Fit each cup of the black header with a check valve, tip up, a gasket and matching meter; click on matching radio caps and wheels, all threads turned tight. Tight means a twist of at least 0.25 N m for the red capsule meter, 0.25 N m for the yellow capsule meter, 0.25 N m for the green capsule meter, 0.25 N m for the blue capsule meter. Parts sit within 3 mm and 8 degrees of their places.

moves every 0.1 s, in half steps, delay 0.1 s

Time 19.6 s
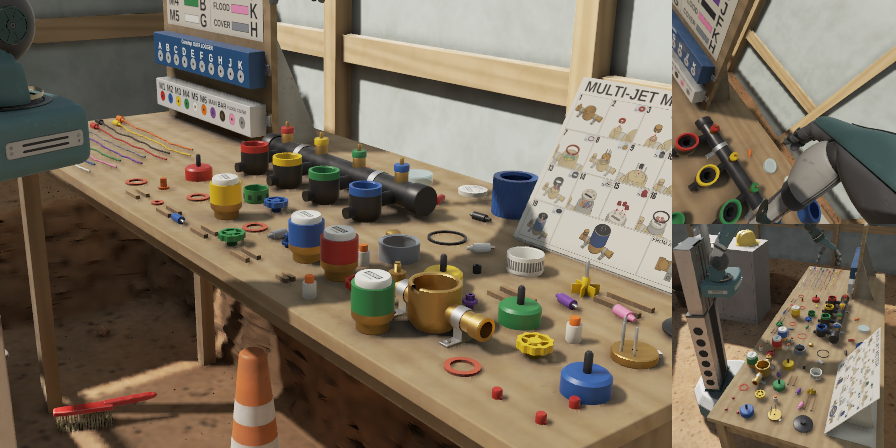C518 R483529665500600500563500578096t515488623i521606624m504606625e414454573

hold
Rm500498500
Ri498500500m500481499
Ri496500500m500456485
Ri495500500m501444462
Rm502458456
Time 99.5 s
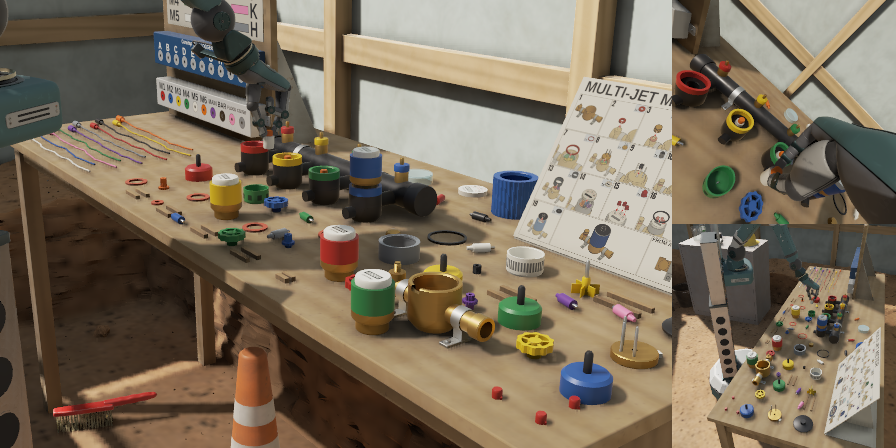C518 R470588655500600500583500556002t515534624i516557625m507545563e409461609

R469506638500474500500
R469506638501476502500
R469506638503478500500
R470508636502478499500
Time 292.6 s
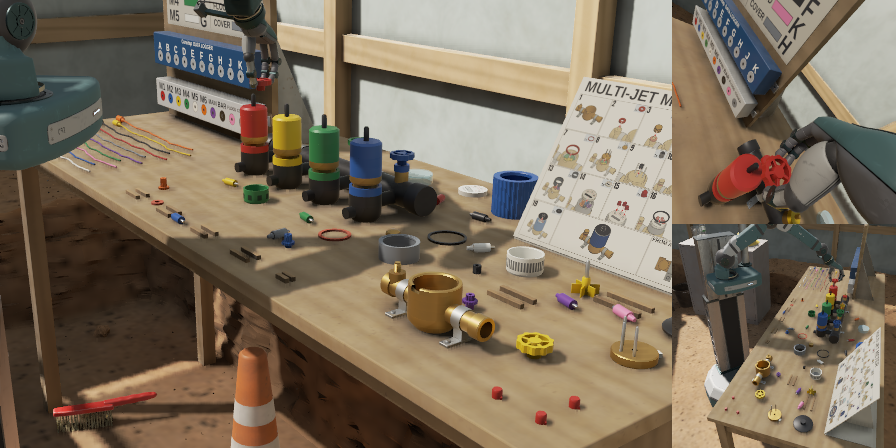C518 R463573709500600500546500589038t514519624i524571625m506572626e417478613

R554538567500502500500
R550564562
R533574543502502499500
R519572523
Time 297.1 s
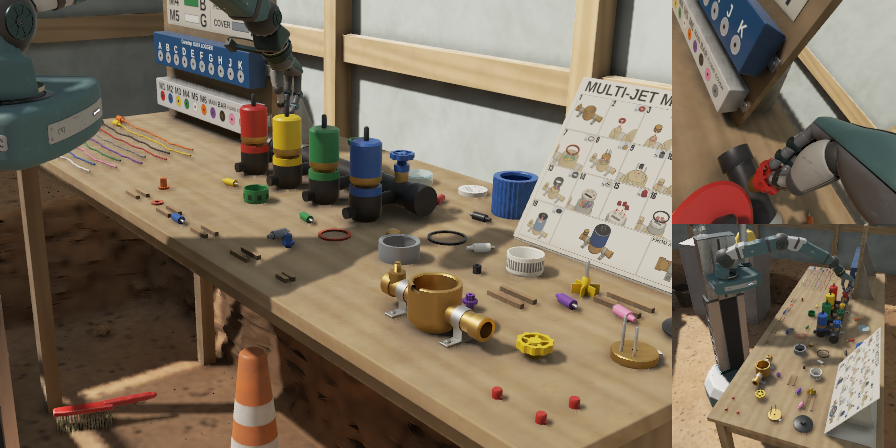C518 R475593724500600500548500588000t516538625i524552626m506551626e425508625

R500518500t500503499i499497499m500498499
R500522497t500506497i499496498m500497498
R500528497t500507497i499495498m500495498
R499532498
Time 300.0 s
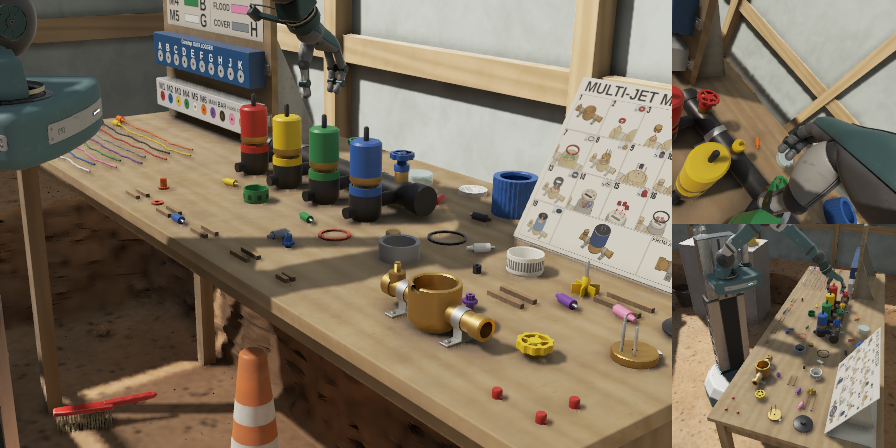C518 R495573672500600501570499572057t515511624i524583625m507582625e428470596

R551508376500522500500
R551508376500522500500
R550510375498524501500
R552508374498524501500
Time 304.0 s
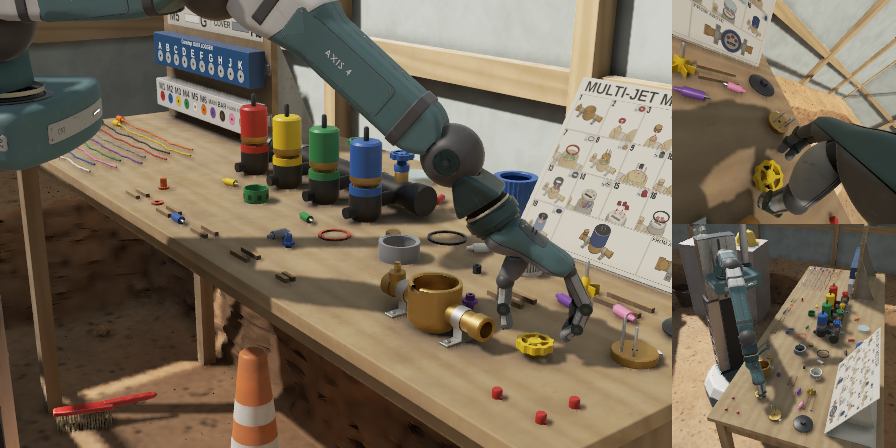C518 R564616497500600500595500468057t515511624i524583625m507582625e465514526

R500522500
hold
hold
hold
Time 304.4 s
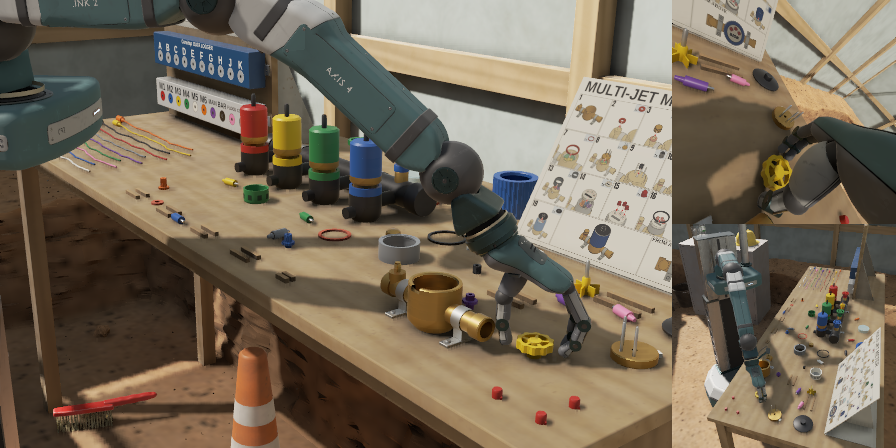C518 R564620496500600500595500468057t515511624i524583625m507582625e466518525

Rt500505500i500495500m500495500
hold
Rt500505500i500495500m500495500
Rt500504500i500495500m500495500
Rt500504500i500495500m500495500
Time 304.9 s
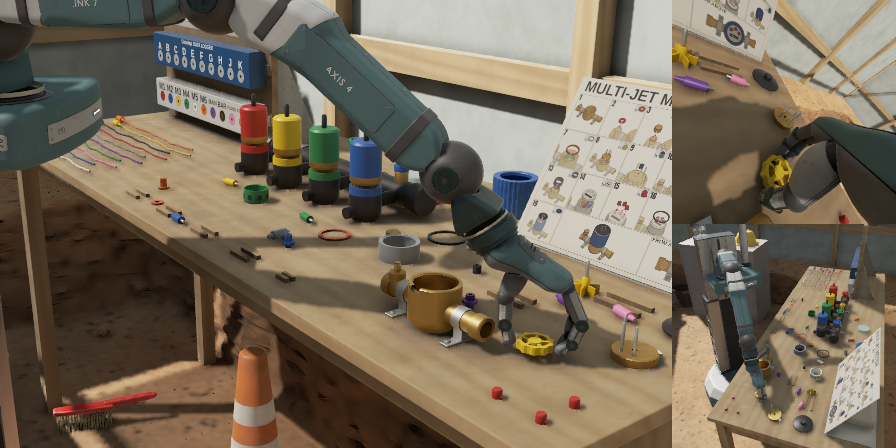C518 R564620496500600500595500468047t516515625i524578625m507577625e466518525

Rt500504500i500495500m500495500
Rt499504500i500495500m500495500
Rt499499500i500495500m500499500
Rt500502499i500499500m500498499
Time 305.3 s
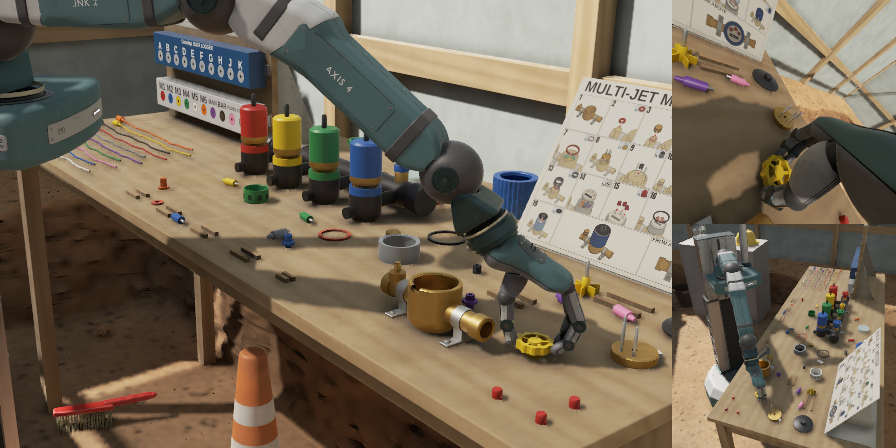C518 R564620496500600500595500468040t515518625i524573625m507573626e466518525

Rt501509499i500498500m500496499
Rt501516497i499497499m500494498
Rt501516497i499494499m500493498
R500494500t501516497i499492498m499491497
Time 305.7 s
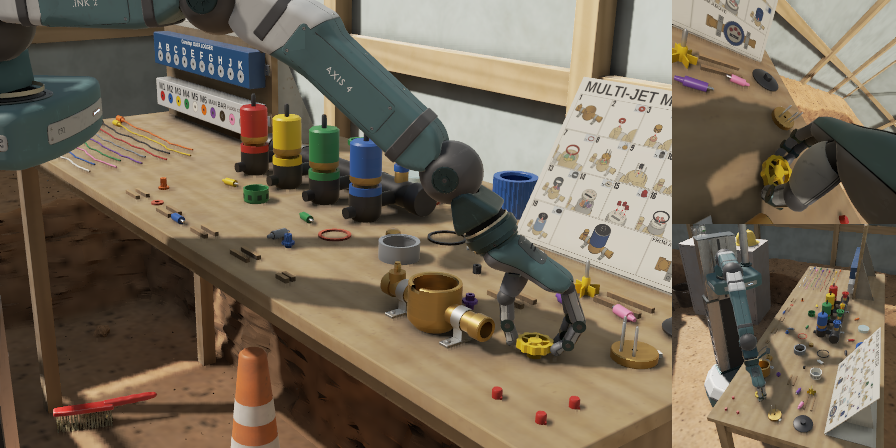C518 R564620496500600500595500468039t515519624i524572626m507573625e466518525

R500480500
R500458500
R500434500m500492498
R497410507
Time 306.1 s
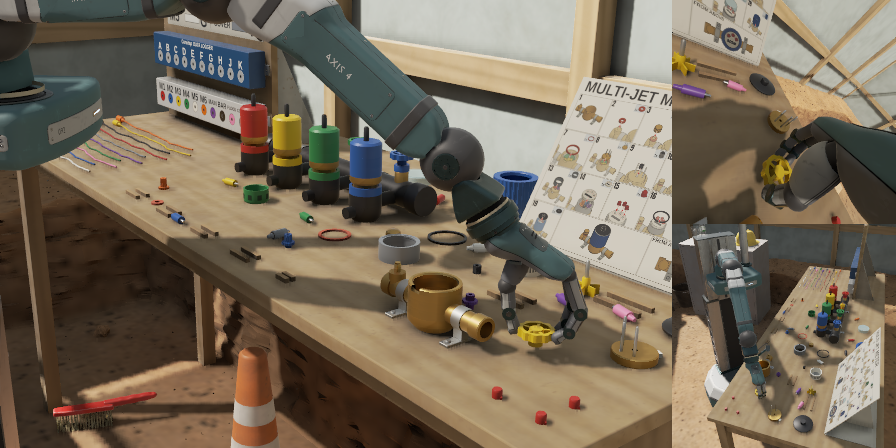C518 R564614496500600500595500468038t515519624i524572625m506572625e465515526

R493390517501498502500
R484388543501494502500
R474406573500490500500
R467434601500486500500
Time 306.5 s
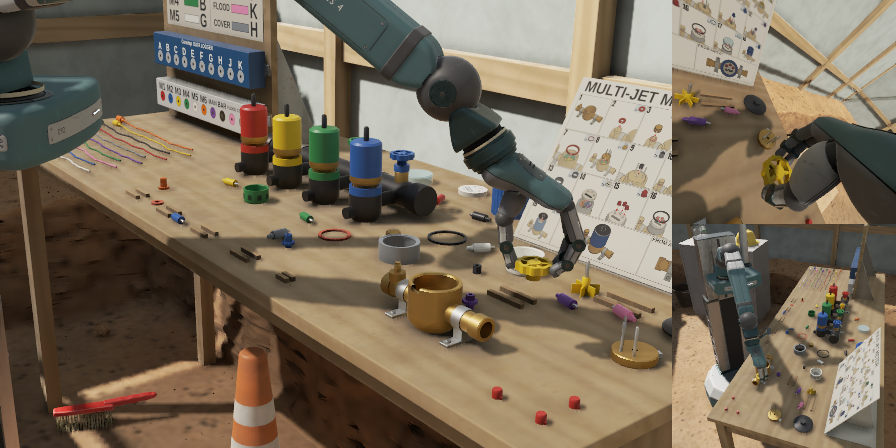C518 R562593502500600500596500471038t515519624i524572625m506572625e461498528

R461462617501484502500
R457480625501482502500
R457486628501480502500
R457486628501480502500
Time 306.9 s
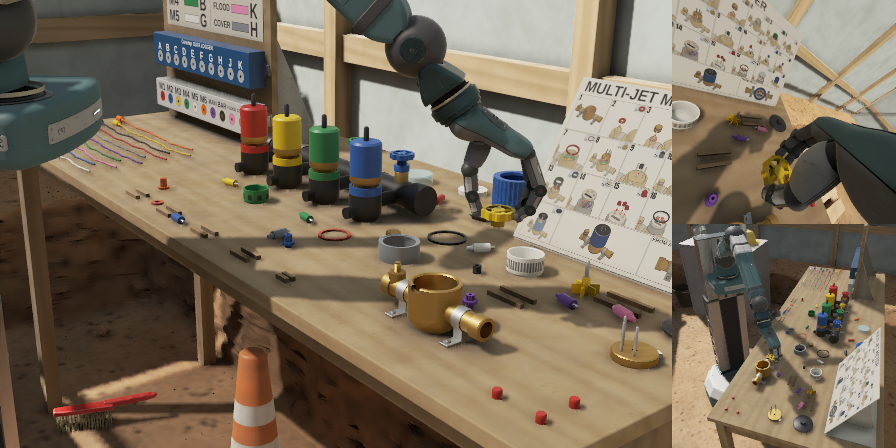C518 R555585522500600500598500480038t515519624i524572625m506572625e455482538

R458486629501480502500
R458486629500478500500
R458486629500478500500
R458484629501478502500
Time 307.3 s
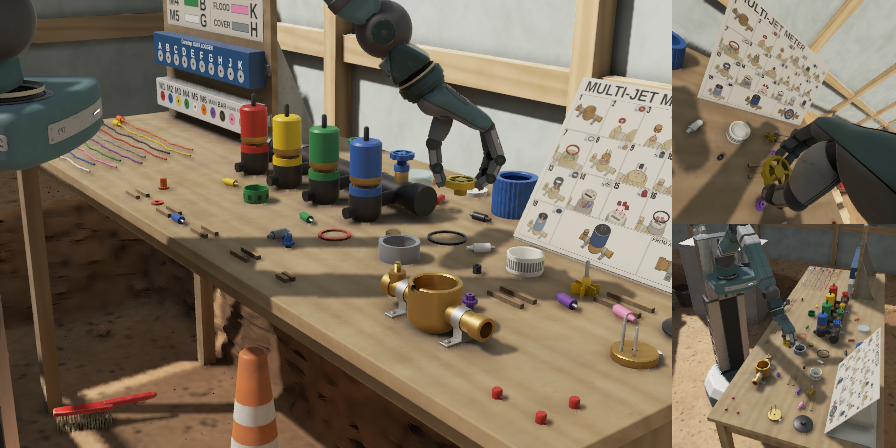C518 R546582548500600500600500495038t515519624i524572625m506572625e449473549

R458486629501476502500
R458486629501476502500
R458486629500476500500
R458484629500476500500
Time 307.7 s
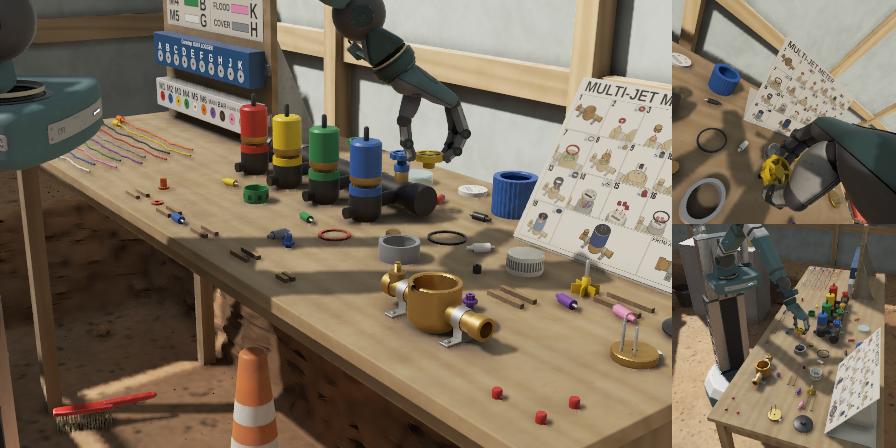C518 R537580574500600500599500512038t515519624i524572625m506572625e444468559

R456486630500476500500
R456486630501476502500
R456486630501474502500
R456486630500474500500
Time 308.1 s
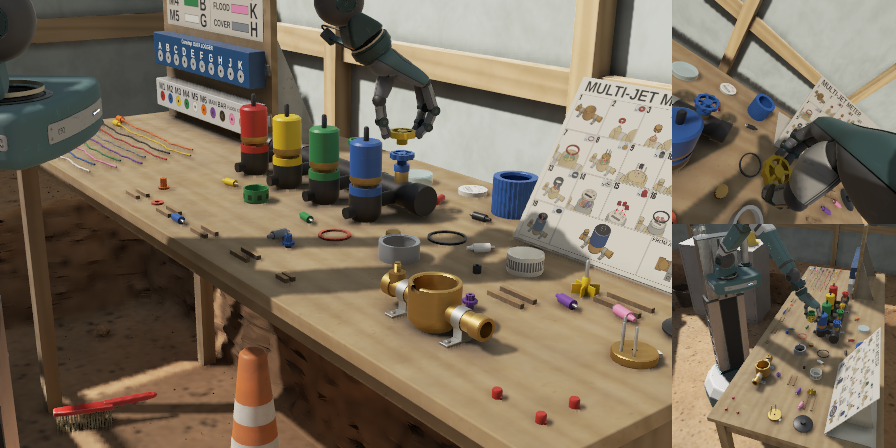C518 R529576599500600500596500529038t515519624i524572625m506572625e439465568

R453486630500476500500
R453484630502476499500
R455484629502476499500
R455486629500476500500
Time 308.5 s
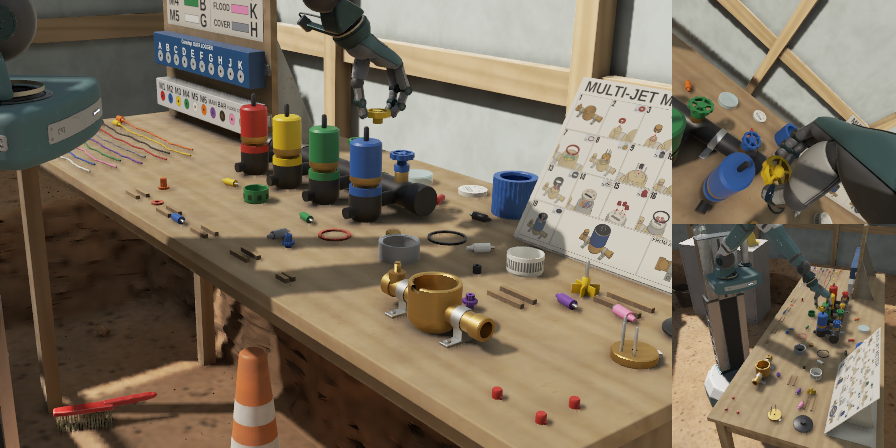C518 R519573628501600500588499548038t515519624i524572625m506572625e435465578

R455486629501476502500
R455486629501478502500
R454484627500478500500
R454486627502478499500
